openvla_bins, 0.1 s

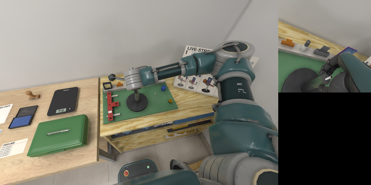R -15 -17 612, -1 59 80, 20 -79 58, 17, tips 12 31 124, 24 62 125, 5 63 125, -10 43 56, -22 42 50. Base. Head -13 53. Camera 633, 0 -60 -80

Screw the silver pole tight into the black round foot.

128 128 128 128 130 131 5 128 128 128 128 128 128 128 128 128 128 128 128 128 128 128 128 128 128 128 128
